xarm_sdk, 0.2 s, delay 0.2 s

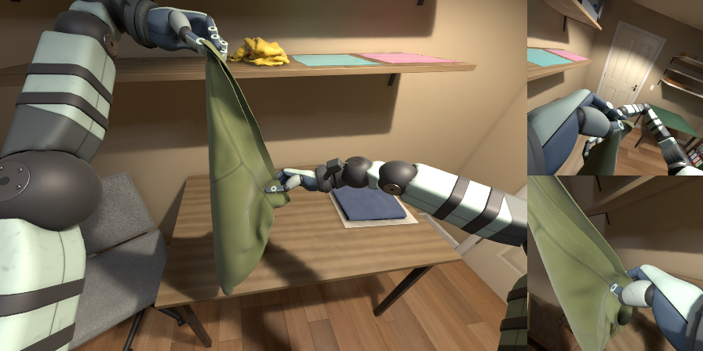R 476 -54 1186, -41 79 -45, 89 46 0, 0, tips 19 56 96, 17 69 108, 4 35 103, -11 56 102. L 474 32 1485, -79 -51 -34, -54 84 -1, 0, tips 10 -32 105, 18 -41 105, 3 -42 106, -11 -38 102. Base. Head -5 38. Camera 142 -9 1515, 78 -7 -62, -8 -100 0
right.set_servo_cartesian([475.5, -54.1, 1186.3, -179.6, -63.1, 117.1])
right.set_gripper_position(0)
right.move_thumb(19.2, 55.5, 96.1)
right.move_index(17.4, 69.2, 108.0)
right.move_middle(4.1, 34.9, 103.2)
right.move_ring(-10.8, 55.7, 102.3)
left.set_servo_cartesian([474.4, 32.4, 1484.8, -178.3, -69.9, -149.0])
left.set_gripper_position(0)
left.move_thumb(9.8, -32.0, 104.9)
left.move_index(18.2, -40.7, 105.1)
left.move_middle(3.2, -42.2, 106.4)
left.move_ring(-10.7, -38.4, 102.1)
base.move(0.0, 0.0, 0.0)
head.move(-4.8, 37.9)

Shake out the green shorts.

right.set_servo_cartesian([476.0, -82.4, 1206.0, -179.6, -57.1, 113.4])
right.move_thumb(16.2, 64.2, 90.0)
right.move_index(17.3, 64.3, 108.1)
right.move_middle(4.2, 28.6, 99.3)
right.move_ring(-10.8, 55.8, 102.3)
left.set_servo_cartesian([473.0, 63.5, 1477.2, -178.7, -69.9, -140.6])
left.move_thumb(17.4, -65.6, 86.9)
left.move_index(15.2, -20.5, 94.6)
left.move_middle(4.4, -30.5, 99.5)
left.move_ring(-10.4, -38.7, 102.5)
